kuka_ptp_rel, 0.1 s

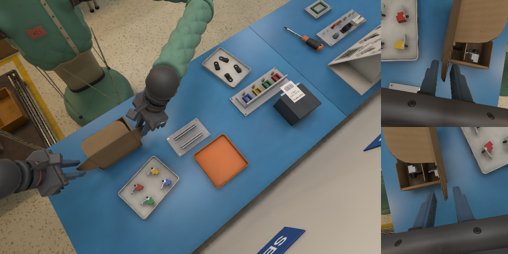R joints 104 45 -87 94 -63 80 -38, 818 -152 1042, 1 45 -89, 100 -1 0, 28. L joints 103 39 -87 93 -63 76 -36, 822 67 1035, -2 -49 -87, -100 2 1, 20. Torso joints 481. Base. Camera 1102 28 1692, -27 24 -93, 61 79 3

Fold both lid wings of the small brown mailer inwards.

R: PTP_REL {A1 0.00, A2 -0.07, A3 -0.07, A4 0.08, A5 -0.14, A6 -0.01, A7 0.14}
L: PTP_REL {A1 0.05, A2 -0.05, A3 -0.04, A4 -0.05, A5 -0.13, A6 0.23, A7 -0.09}
